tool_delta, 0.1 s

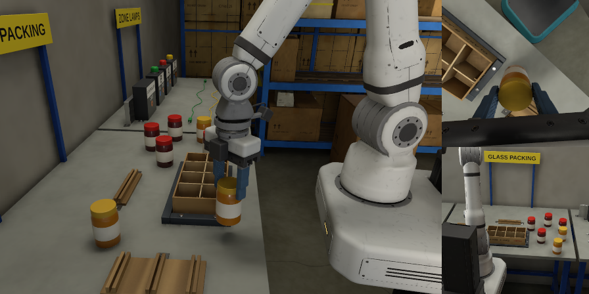R 26 349 580, 0 100 0, 68 0 -73, 53. Base. Camera 479, 1 41 91, 100 -2 0

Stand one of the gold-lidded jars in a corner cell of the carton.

R499453473500500500489 B500500500
